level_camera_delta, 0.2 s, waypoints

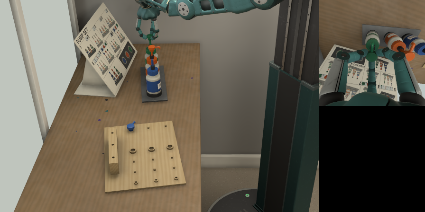R -85 901 1887, 0 100 1, -38 0 -93, 22, tips 0 -20 152, 16 10 151, -17 10 151. Base. Camera 1094, -3 56 83, 100 5 0

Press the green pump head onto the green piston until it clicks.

R500507499499500499485t500530482i467479473m533478473 B500500500
